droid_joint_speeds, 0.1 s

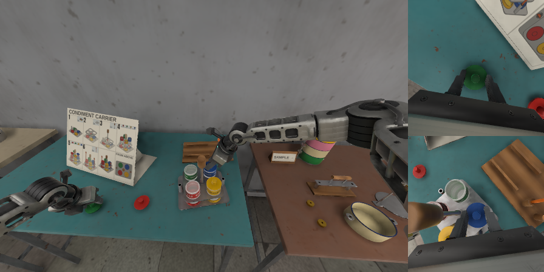R joints 89 44 -112 95 -91 39 -5, 510 -135 111, 27 39 -88, 83 -56 0, 36. L joints 40 59 -61 94 -129 61 43, 487 345 29, 35 4 -94, 11 -99 0, 44. Torso joints 468. Base. Camera 125 -20 556, 78 -18 -60, -23 -97 0

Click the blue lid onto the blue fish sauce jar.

[-0.01, -0.01, 0.01, -0.02, 0.02, 0.00, -0.03, 0.66, 0.00, 0.00, 0.00, -0.01, 0.00, 0.00, 0.00, 0.60, 0.000, 0.000, 0.000, 0.00]
